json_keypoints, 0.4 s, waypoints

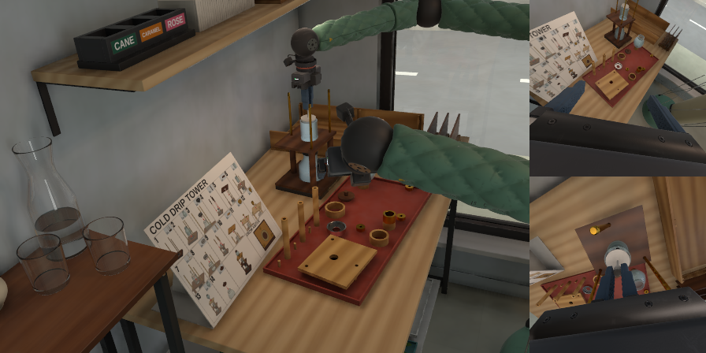R 940 -201 298, 0 0 -100, -42 -91 0, 13. L 760 486 431, 17 -75 -64, -97 -22 0, 110. Camera 710 1385 927, 21 -85 -49, -98 -20 -9
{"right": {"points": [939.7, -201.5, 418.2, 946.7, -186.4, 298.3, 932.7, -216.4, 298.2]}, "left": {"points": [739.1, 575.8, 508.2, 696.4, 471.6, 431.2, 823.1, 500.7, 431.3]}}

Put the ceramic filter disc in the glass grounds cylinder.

{"right": {"points": [941.2, -201.1, 407.1, 945.7, -188.5, 287.1, 934.2, -213.3, 287.1]}, "left": {"points": [739.4, 575.8, 508.1, 696.8, 471.5, 431.1, 823.4, 500.7, 431.2]}}
